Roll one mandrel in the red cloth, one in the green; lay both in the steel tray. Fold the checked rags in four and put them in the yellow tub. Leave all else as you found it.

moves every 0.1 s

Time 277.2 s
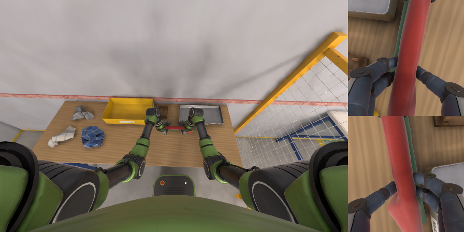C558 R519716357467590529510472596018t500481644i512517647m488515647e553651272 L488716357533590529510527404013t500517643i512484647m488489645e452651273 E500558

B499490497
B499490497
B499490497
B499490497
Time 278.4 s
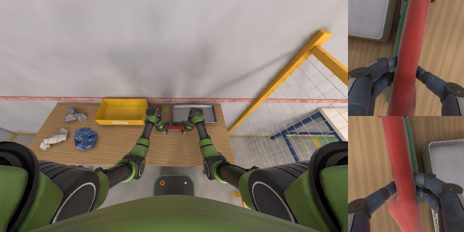C558 R519716357468590529510472596018t500481644i512517647m488515647e553651272 L488716357533590529510527404013t500517643i512484647m488489645e452651273 E500558

B499496499
B500497499
B500497499
hold
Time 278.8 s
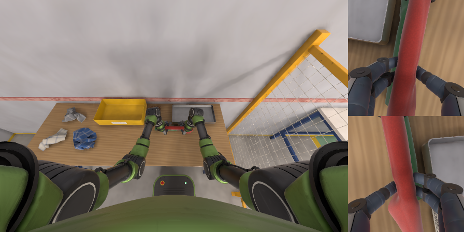C558 R519716357468590529510472596018t500481644i512517647m488515647e553651272 L488716357533590529510527404013t500517643i512484647m488489645e452651273 E500558

hold
B500499500
hold
B500497499
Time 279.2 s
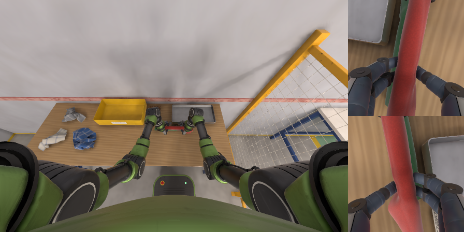C558 R519716357468590529510472596018t500481644i512517647m488515647e553651272 L488716357533590529510527404013t500517643i512484647m488489645e452651273 E500558

B500495499
B500493498
B500492498
B499491497
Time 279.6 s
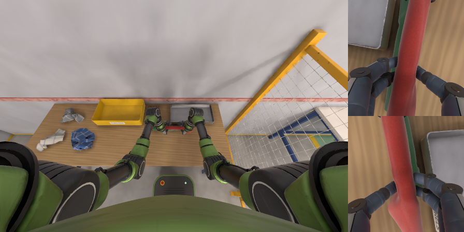C558 R519716357468590529510472596018t500481644i512517647m488515647e553651272 L488716357533590529510527404013t500517643i512484647m488489645e452651273 E500558

B499491497
B499491497
B500490497
B499490497
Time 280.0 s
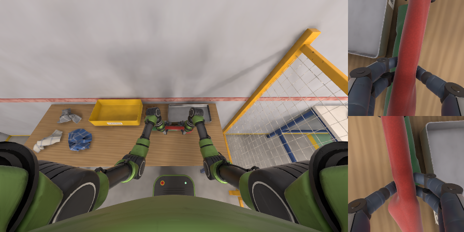C558 R519716357468590529510472596018t500481644i512517647m488515647e553651272 L488716357533590529510527404013t500517643i512484647m488489645e452651273 E500558

B499491498
B500492498
B500493498
B499495498
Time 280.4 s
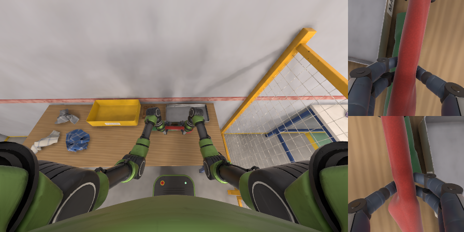C558 R519716357467590529510472596018t500481644i512517647m488515647e552651272 L487716357533590529510527404013t500517643i512484647m488489645e451651273 E500558

B500497499
hold
hold
B501500500
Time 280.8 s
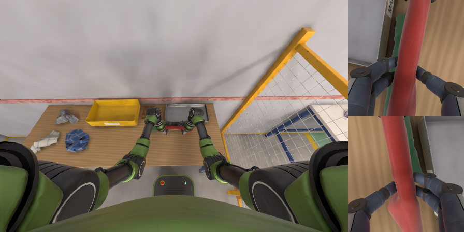C558 R519716357467590529510472596018t500481644i512517647m488515647e553651272 L488716357533590529510527404013t500517643i512484647m488489645e452651273 E500558

B503500500
B505500500
B506500500
B507500500
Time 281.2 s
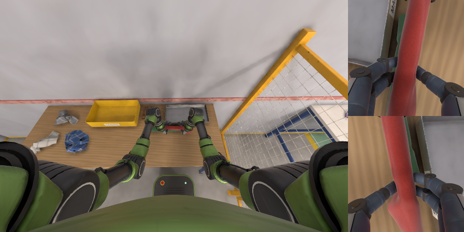C558 R519716357468590529510472596018t500481644i512517647m488515647e553651273 L488716357533590529510527404013t500517643i512484647m488489645e452651273 E500558

B508500500
B509500500
B509500500
B510500500
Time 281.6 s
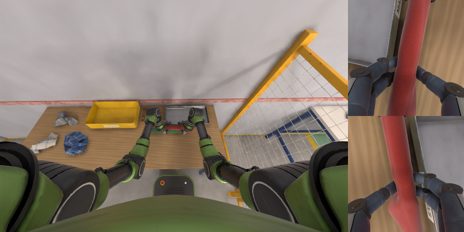C558 R519716357468590529510472596018t500481644i512517647m488515647e553651272 L488716357533590529510527404013t500517643i512484647m488489645e452651272 E500558

B510500500
B510500500
B510500500
B510500500
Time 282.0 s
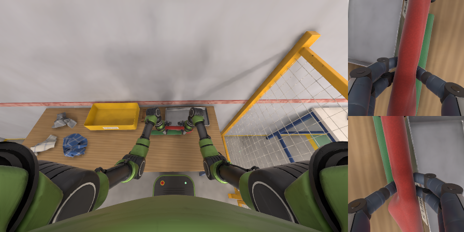C558 R519716357467590529510472596018t500481644i512517647m488515647e553651271 L488716357533590529510527404013t500517643i512484647m488489645e452651272 E500558

B509500500
B508500500
R500499498500500500500 B507500500
B506500500
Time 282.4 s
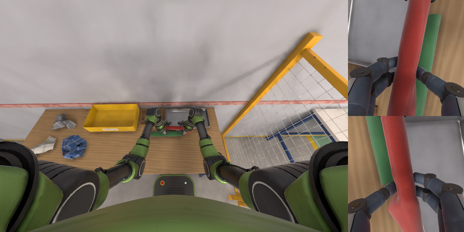C558 R519716357467590529510473596018t500481644i512517647m488515647e553651271 L488716356533590529510527404013t500517643i512484646m488489645e452651272 E500558

B505500500
B504500500
hold
hold
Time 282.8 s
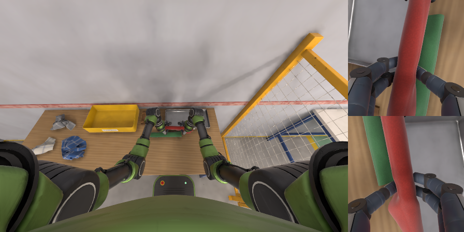C558 R519716356467590529510473596018t500481644i512517647m488515647e553651272 L488716356533590529510527404013t500517643i512485646m488489645e452651272 E500558

B501500500
B503500500
B504500500
B506500500
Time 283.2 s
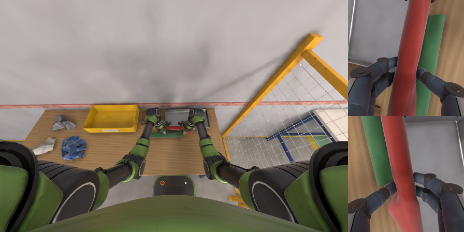C558 R519716357467590529510473596018t500481644i512517647m488515647e553651272 L488716357533590529510527404013t500517643i512485646m488490645e452651273 E500558

B507500500
B508500500
B509500500
B510500500
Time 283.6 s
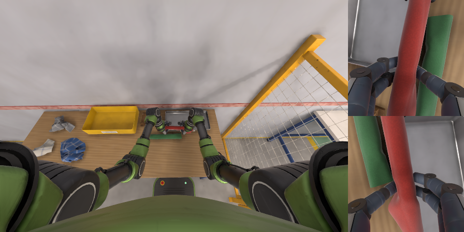C558 R519716357467590529510473596018t500481644i512517647m488515647e553651272 L488716357533590529510527404013t500517643i512485646m488490645e452651272 E500558

B510500500
B510500500
B510500500
B510500500
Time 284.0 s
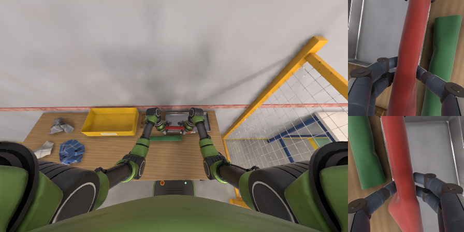C558 R519716357467590529510473596018t500481644i512517647m488515647e553651272 L488716357533590529510527404013t500517643i512485646m488490645e452651272 E500558

B509500500
B508500500
B508500500
B507500500
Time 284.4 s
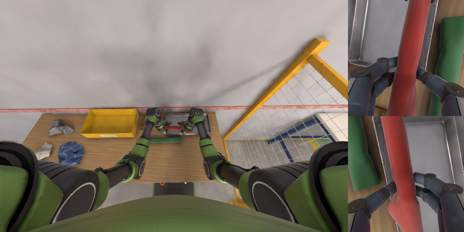C558 R519716357467590529510473596018t500481644i512517647m488515647e553651272 L488716357533590529510527404012t500517643i512485646m488490645e452651272 E500558

B505500500
B503500500
hold
B501500500
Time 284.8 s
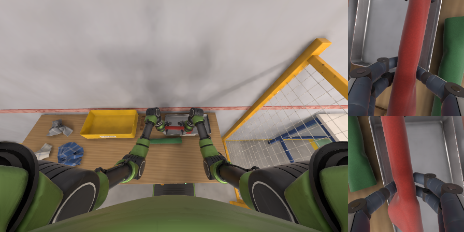C558 R519716356467590529510473596018t500481644i512517647m488515647e553651272 L488716356533590529510527404012t500517643i512485646m488490645e452651272 E500558

B502500500
B504500500
B506500500
B508500500
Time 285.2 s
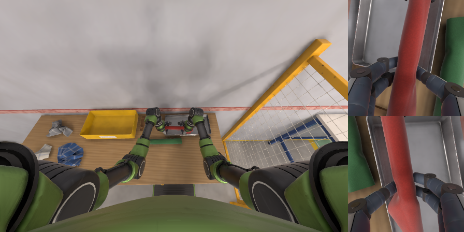C558 R519716357467590529510473596018t500481644i512517647m488515647e553651272 L488716357533590529510527404012t500517643i512485646m488490645e452651273 E500558

B509500500
B510500500
B509500500
B509500500
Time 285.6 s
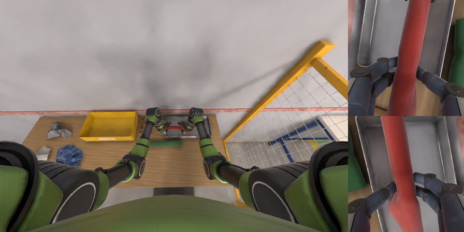C558 R519716356467590529510473596018t500481644i512517647m488515647e553651271 L488716356533590529510527404012t500517643i512485646m488490645e452651272 E500558

B508500500
B506500500
B503500500
hold
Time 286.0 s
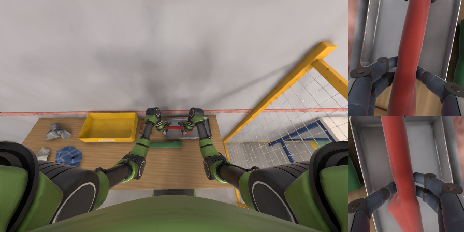C558 R519716356467590529510473596018t500481644i512517647m488515647e553651271 L488716356533590529510527404012t500517643i512485646m488490645e452651272 E500558

hold
hold
hold
hold
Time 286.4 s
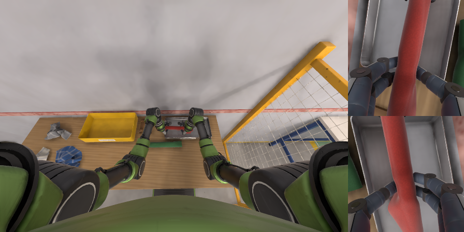C558 R519716357467590529510473596018t500481644i512517647m488515647e553651272 L488716357533590529510527404012t500517643i512485646m488490645e452651273 E500558

R504499501 L504498501
R509499503 L509498503
R515499504 L515498504
R520499506501500500500 L520498506501499500500
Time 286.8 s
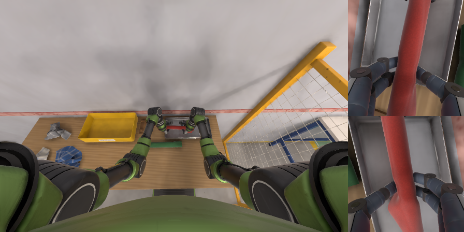C558 R523716358467590529510473596018t500481644i512517647m488515647e554651273 L491716358533590529510527404012t500516643i512485646m488490645e453650274 E500558

R525499508 L525498508
R528500510 L528498509
R529499511 L530498510
R529499510501500499500 L529499510501499500500
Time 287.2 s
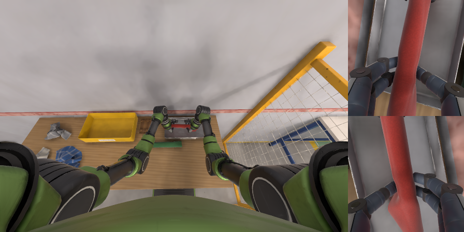C558 R532716362467589530510472595018t500481644i512517647m488515647e556650275 L500716362532590530511528405012t500516643i512485646m488490645e456648278 E500558

R527499509 L528499509
R525499508 L525498507
R520499506 L520497506
R515499504 L515498504
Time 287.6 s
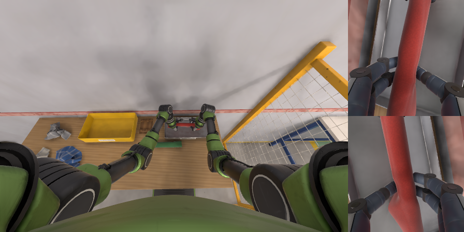C558 R540716365467589530510471595018t500481644i512517647m488515647e558649278 L509716364532590531511528405012t500516643i512485646m488490645e460646283 E500558

L509498502
L504498500501499500500
R500499499
hold
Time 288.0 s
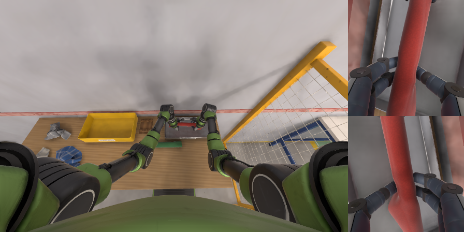C558 R542716365467589530510471595018t500481644i512517647m488515647e559649279 L510716365532589531512529405012t500516643i512485646m488490645e461645284 E500558

L499498499500500500500
hold
hold
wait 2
R499502499e500503501 L499501498e501502502
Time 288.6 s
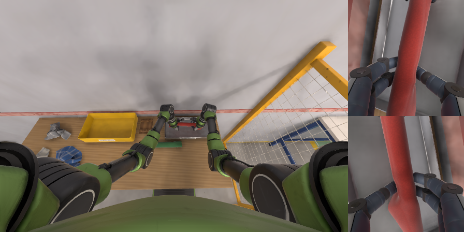C558 R542716365467589530510471595018t500481644i512517647m488515647e559649279 L510716365532589531511529405012t500516643i512485646m488490645e461645284 E500558

R499509498e500510501 L499508498e501510502
R499517498e500518501 L500517498e501518502
R500521499e500522501 L500521499e501522502
R500518499e500520502 L500518499e501520502
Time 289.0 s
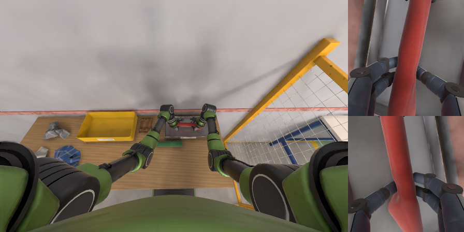C558 R542716365467589530510471595018t500481644i512517647m488515647e559649279 L510716365532589531511529405012t500516643i512485646m488490645e461645284 E500558

R499511499e500512502 L500510499e501512502
R499504499
hold
hold
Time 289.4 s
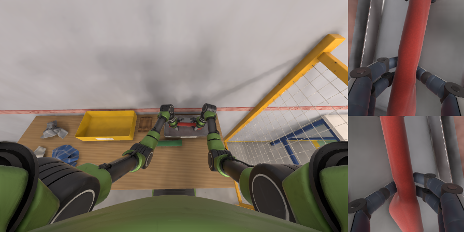C558 R542716365467589530510471595018t500481644i512517647m488515647e559649279 L510716365532589531511529405012t500516643i512485646m488490645e461645284 E500558

hold
hold
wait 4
L499498500
R499499502 L499498503
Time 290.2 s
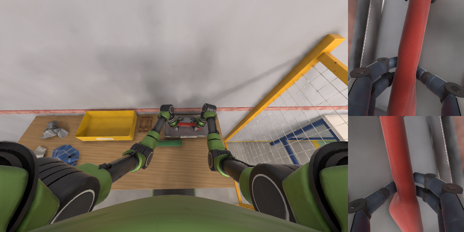C558 R542716365467589530510471595018t500481644i512517647m488515647e559649279 L510716365532589531511529405012t500516643i512485646m488490645e461645284 E500558

R499499507 L499498508
R499499513 L499498513
R499499517500499500500 L499499517
R499500519 L499500519
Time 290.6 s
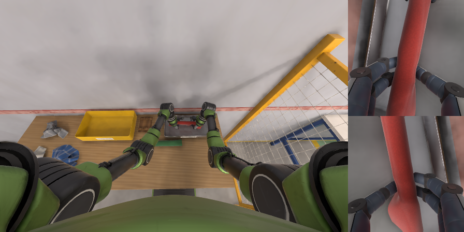C558 R542716370467589530510471595018t500481644i512517647m488515647e559647284 L510716369532589531511529405012t500516643i512485646m488490645e462643288 E500558

R499501518 L500500519499500500500
R499501515 L500500517
R499502512 L499501513
R499503508500499499500 L499502509
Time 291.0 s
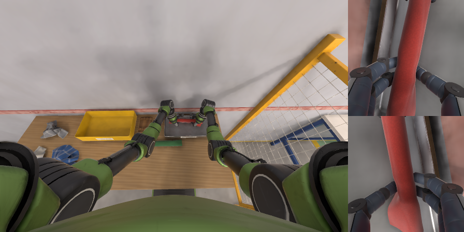C558 R542717375467589530510472595018t500481644i512517647m488515647e559643290 L510717375533590530511528405012t500516643i512485646m488490645e464638296 E500558

R499503505 L499503505
R499505501499499499500 L499504502499500500500
R499507499498499500500 L499506499498501500500
R499510495 L500509496
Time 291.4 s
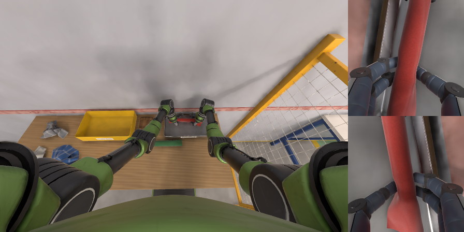C558 R541719377467590529509473596018t500481644i512518647m488515647e559641294 L510719377533590529511527404012t500516643i512485646m488491645e465635299 E500558

R499511493498499500500 L500510494498501501500m500518491
R499510493 L500509493
R499508493499499499500 L500507493498500500500
L500503495499500500500
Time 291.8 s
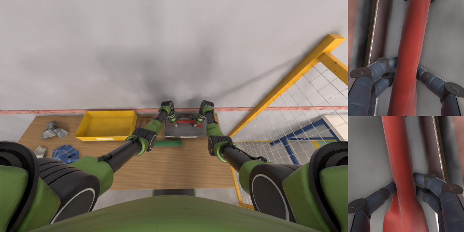C558 R541723375466590527508475596018t500481644i512518647m488515647e559641295 L510723375533591527510525404011t500516643i512485646m488491644e465634301 E500558

hold
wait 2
R499500498t500527487i500473488
R499499498t500520492i500480492m500484493 L500498500t500484493i500517493m500510495
Rt500505499i500495497m500498498 L500497500t500498500i500502498m500495500
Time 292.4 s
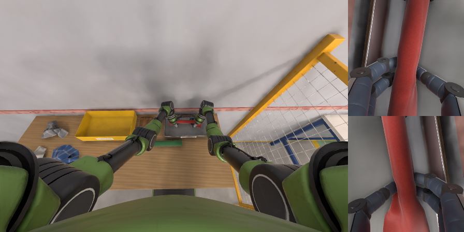C558 R541723375467590526508475596018t500481644i512518647m488515647e559641295 L510724375533591526510524403011t500516642i512485646m488491644e466634302 E500558

Rt500496502i500504500m500507500 Lt500506503i500494500m500488502
R499497498t500486502i500513500m500516500 L500496499t500516503i500484500m500479502
R499496498t500483502i500514500m500517500 L499496498t500519502i500483500m500478501
R500497498500500500500t500483501i500512499m500514499 L499497497t500518501m500482500
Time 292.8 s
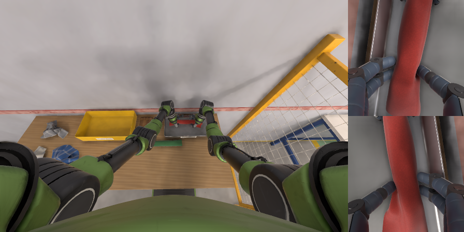C558 R541722375467591526508475597037t500473645i512528647m488528647e559641295 L510722376533591526510525404038t500527645i512472647m488472647e466633302 E500558

R500498499t500489501i500502500m500503500 Lt500512501i500498500m500496500
R500498499t500490501i500500499m500499500 L499498497t500510500i500501500
R500496499501500500500i500499500m500499500 L499496497501500500500t500503500i500501500m500501500
R500492498502501500500t500494500 L499493496t500493499i500503499m500503499
